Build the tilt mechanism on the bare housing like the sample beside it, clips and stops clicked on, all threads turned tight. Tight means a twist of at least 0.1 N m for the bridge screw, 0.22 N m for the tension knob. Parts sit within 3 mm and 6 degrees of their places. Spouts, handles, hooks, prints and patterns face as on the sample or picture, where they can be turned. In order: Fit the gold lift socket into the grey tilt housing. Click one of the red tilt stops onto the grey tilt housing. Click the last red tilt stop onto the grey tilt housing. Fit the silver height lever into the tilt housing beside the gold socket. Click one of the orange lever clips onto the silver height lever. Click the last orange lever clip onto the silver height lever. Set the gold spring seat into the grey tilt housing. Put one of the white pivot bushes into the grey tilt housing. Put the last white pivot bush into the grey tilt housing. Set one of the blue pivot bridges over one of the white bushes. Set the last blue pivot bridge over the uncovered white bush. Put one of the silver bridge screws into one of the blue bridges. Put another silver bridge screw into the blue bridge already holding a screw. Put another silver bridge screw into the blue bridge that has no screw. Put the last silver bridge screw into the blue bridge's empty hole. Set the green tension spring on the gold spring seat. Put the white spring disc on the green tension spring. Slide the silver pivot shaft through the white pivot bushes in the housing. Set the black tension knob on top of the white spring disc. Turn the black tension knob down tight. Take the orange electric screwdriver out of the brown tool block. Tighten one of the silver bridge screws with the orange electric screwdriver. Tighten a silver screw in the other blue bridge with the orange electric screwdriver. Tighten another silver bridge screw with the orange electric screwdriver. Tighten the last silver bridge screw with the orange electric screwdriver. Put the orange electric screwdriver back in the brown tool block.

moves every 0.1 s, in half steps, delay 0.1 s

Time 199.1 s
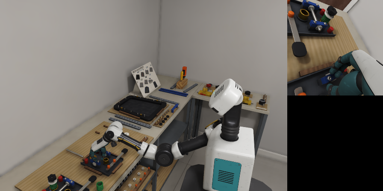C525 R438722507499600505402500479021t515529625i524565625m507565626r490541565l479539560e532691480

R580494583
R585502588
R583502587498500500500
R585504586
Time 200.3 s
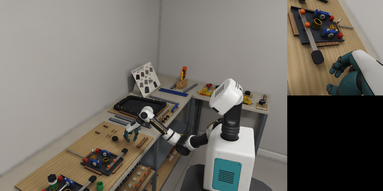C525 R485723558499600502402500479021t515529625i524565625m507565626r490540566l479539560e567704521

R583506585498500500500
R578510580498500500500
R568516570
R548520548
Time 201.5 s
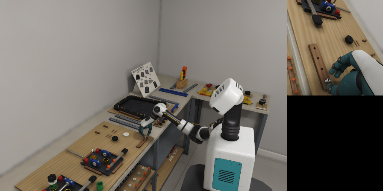C525 R507730581500600500402500479016t515531625i524563626m507562626r490540566l479539560e588697537

R503512494t500505500i500495500m500494500
R501508496t500505500i500495500m500494500
Rt500505500i500494500m500494500
Rt500502499i499497499m500499499
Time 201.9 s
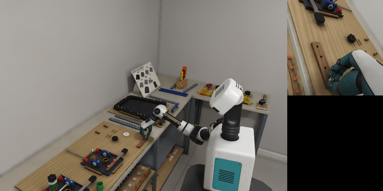C525 R507733581500600500402500479004t515537625i524557626m507555626r490540566l479539560e589698536

Rt500506498m499498499r500500499l500500499
Rt500507497r500500497l501500497
Ri499497499
Rm500498499r500500497
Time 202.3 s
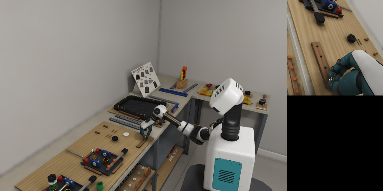C525 R507733581500600500402500479002t515538624i524557626m506554626r490540564l479539559e589698536

Rt501505499i499496499r500501497l500501498
R502492498
R502488498
hold
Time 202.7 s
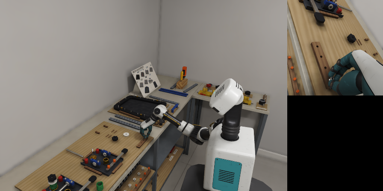C525 R507732581500600500402500479002t515538624i524557626m506554625r490541561l479540555e589698536

hold
hold
R501486496l500500499
R499474496
R492456488500502500500
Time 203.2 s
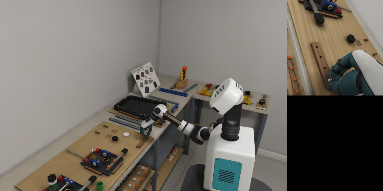C525 R507731581500600500402500479002t515538624i524557626m506554625r490541561l479540555e589698537

R482444476500504500500
R467434459500506500500
R455432447500508500500
R452436444500508500500
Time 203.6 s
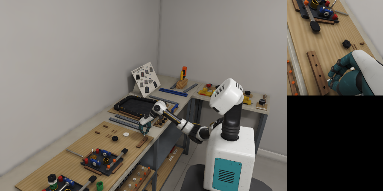C525 R504722577500600500402500481002t515538624i524557626m506554625r490541560l478540555e587697537

R457448449500506500500
R471468462500506500500
R483484474
R492492486
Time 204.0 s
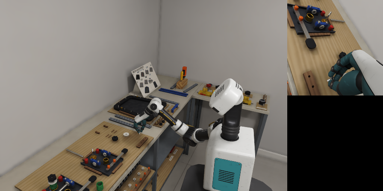C525 R496713568500600500401500486002t515538624i524557626m506554625r490541560l478540555e578699532

hold
hold
R500498498
hold
B502503503
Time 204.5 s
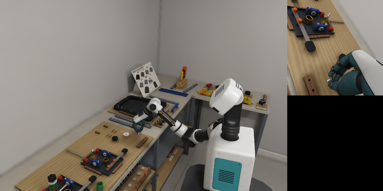C525 R495712567500600500401500487002t515538624i524557626m506554625r490541560l478540555e577699531

B508511511
B517523522
B526535534
B532543542
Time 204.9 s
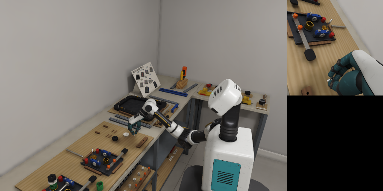C525 R484712559499600500402499482002t515538624i524557626m506554625r490541560l478540555e568699528

B535548546
B535549547
B533547545
B529540539
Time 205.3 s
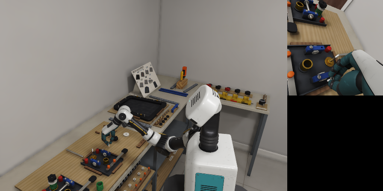C525 R444712529500600500405500469002t515538624i524557626m506554625r490541560l478540555e535699511

B522530530
B513518518
hold
hold
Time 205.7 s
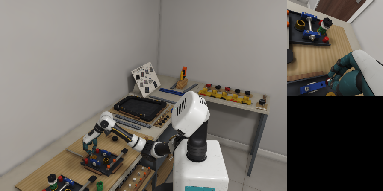C525 R425712510500600500408500462002t515538624i524557626m506554625r490541560l478540555e515699498

Ri499495498
hold
hold
Rt500504499i499496499
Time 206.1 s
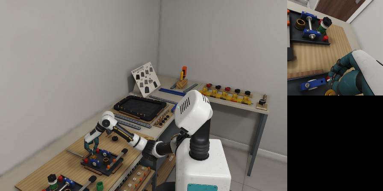C525 R427712511500600500407500462002t515538625i524556625m506554625r490541560l478540555e515699498

hold
Rm500499500
hold
hold
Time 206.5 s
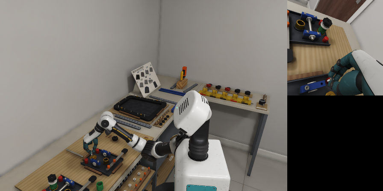C525 R426712511500600500407500462002t514538625i524556626m506554626r490541560l478540555e514699497

hold
R501510496
R503522496
R502532498
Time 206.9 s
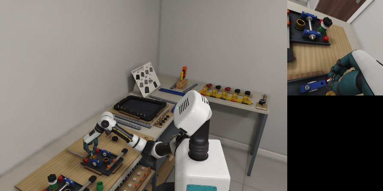C525 R426714511500600500407500462002t514538625i524556626m506554626r490541560l478540555e514700497

R502528498
R502518498
R503506496
hold
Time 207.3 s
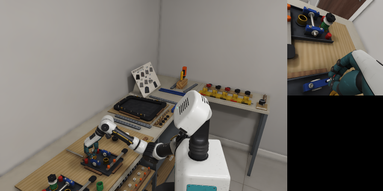C525 R426719511500600500407500462002t514538625i524556626m506554626r490541560l478540555e516702496

hold
hold
R500502500
R500508500
R500510500t502505499m500498499
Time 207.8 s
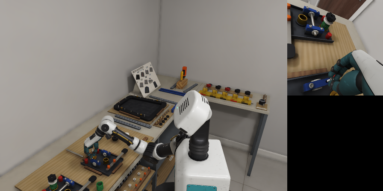C525 R426720511500600500407500462002t514538625i524556626m506554626r490541560l478540555e516702496

R500508498
hold
hold
hold
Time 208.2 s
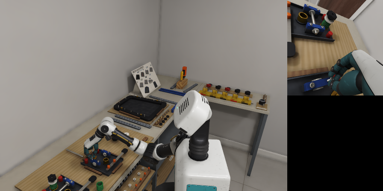C525 R426722511500600500407500462002t515538625i524556626m506553626r490541560l478540555e516702495

hold
R502500498
R502504498
R502508498
R501508496
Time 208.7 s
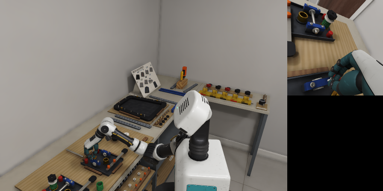C525 R426723511500600500407500462002t515538625i524556626m506553626r490541560l478540555e517703495

R503508496
R502506498
R502502498
R500498498500500500500t500505498m500500499
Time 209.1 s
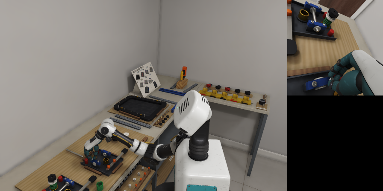C525 R426725511500600500407500462003t516537625i524556626m506553626r490541560l478540555e517703495

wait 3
Rt500503499i500499499
Rt500501500i500501500
Rt500498500i500502500m500502500
Rt500496500i500504500m500505500
Rt500490500i500510500m500512501r500500501l500500501
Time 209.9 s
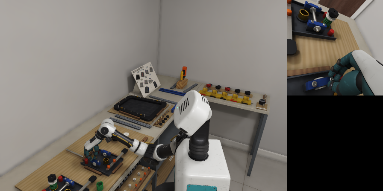C525 R426725511500600500407500462006t515535625i524557626m506554625r490541560l478540555e517703495

Rt500479499i500521500m500522500r500499503l501499502
Ri500519500m500520500l501499504
Rr500499503l501499503
Rt500496500r500500502l500500502
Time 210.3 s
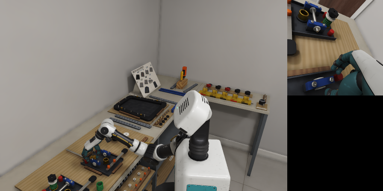C525 R426725511500600500407500462046t515516624i524577626m506576625r490540563l479539557e517703495

Rr500500502l500500501
Rr500500502l500500501
hold
R503490496
R503482493
R510474478500502500500
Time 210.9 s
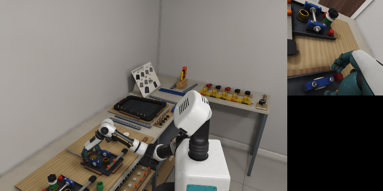C525 R426725511500600500407500462050t515514624i524580625m506579625r490540566l479539559e517703495

R519472455500506500500
R530476430500510500500
R537486411500510500500
R544494400500510500500
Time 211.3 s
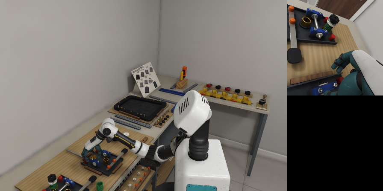C525 R429720504500600500406500466050t515514624i524580625m506579625r490540566l479539559e520706493

R544500398500510500500
R544504398500510500500
R544506398498510498500
R541510402498510498500
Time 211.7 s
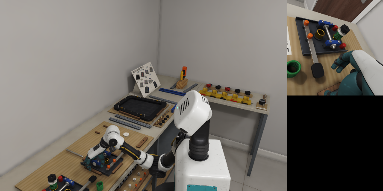C525 R437720485499600500404499472050t515514624i524580625m506579625r490540566l479539559e525716481

R537512413500508498500
R529516434500506500500
R518516461500504500500
R510514481500504500500
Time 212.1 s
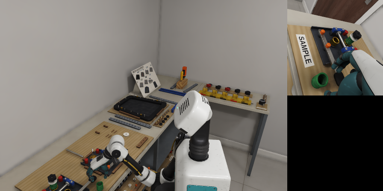C525 R444723469500600500403500478050t515514624i524580625m506579625r490540566l479539559e526724458

R503506493
hold
hold
hold
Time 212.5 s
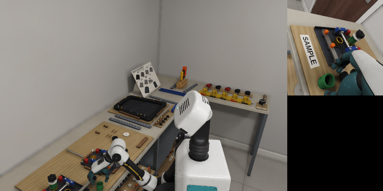C525 R445725467500600500402500479050t515514624i524580625m506579625r490540566l479539559e527725453

hold
hold
R498498498
hold
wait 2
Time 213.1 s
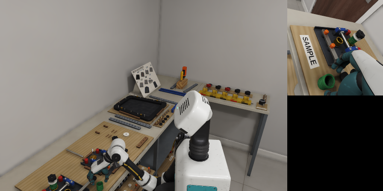C525 R445726466500600500402500479050t515514624i524580625m506579625r490540566l479539559e527725453

R503508496t500505500i500495500m500496500
R503520496
R503530496t500505500i500495500m500496500
R503530496t500504500i500495500m500496500
R502520498t500504500i500495500m500496500
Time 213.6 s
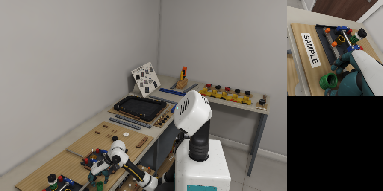C525 R445729466500600500402500479042t515519624i524575625m506575625r490540566l479539559e529725452

R502506498t500504500i500495500m500496500
Rt500504500i500495500m500496500
Rt500504500i500495500m500496500
Rt499500500i500497500m500496500
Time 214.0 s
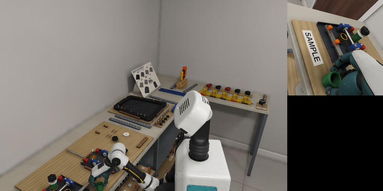C525 R445732466500600500402500479032t515523625i524569626m506570625r490540566l479539559e531726452

Rt500504499m500499500
Rt501509498i499497499m500498499r500501498l500501498
Rt501514497i499495498m500497498r500500497l501500497
Rt501512497m500496498r500500497l501501497
